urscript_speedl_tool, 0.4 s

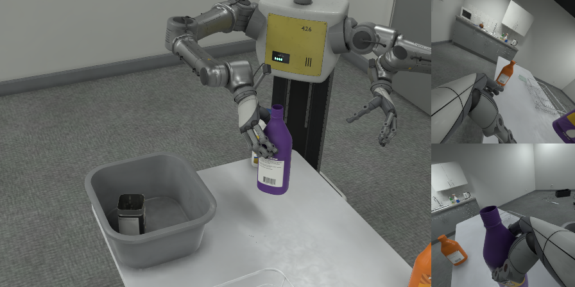R 179 881 1333, 69 66 -30, -41 0 -91, 62, tips 12 11 134, 24 89 136, 7 90 135, -11 89 131. L 467 940 1510, -70 49 -52, -64 -9 76, 104, tips 9 10 133, 25 -112 135, 6 -113 135, -11 -113 131. Camera 1200, 1 55 83, 100 -2 0

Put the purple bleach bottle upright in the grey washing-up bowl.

speedl(in_tool([-0.085, 0.125, -0.180, -0.19, -0.01, 0.16]), a=5) # right
rq_move(139) # right
set_thumb([0.000, 0.000, 0.002]) # right
set_index([0.000, 0.000, 0.000]) # right
set_middle([0.000, 0.000, 0.000]) # right
set_ring([0.000, 0.000, 0.000]) # right
speedl(in_tool([0.000, 0.000, 0.000, 0.00, 0.00, 0.00]), a=5) # left
rq_move(0) # left
set_thumb([0.000, 0.000, 0.000]) # left
set_index([0.000, 0.000, 0.000]) # left
set_middle([0.000, 0.000, 0.000]) # left
set_ring([0.000, 0.000, 0.000]) # left
